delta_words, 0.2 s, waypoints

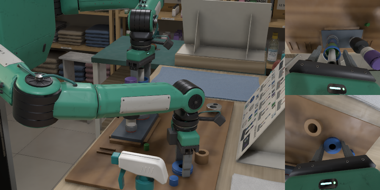R 114 592 910, -1 100 0, 19 0 -98, 57. L -2 463 1203, 0 100 0, -47 0 -88, 72. Base. Camera 619, 0 39 92, 100 -1 0

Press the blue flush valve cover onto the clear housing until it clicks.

R up 4 tipaway 0 close 10 L up 4 B500500500
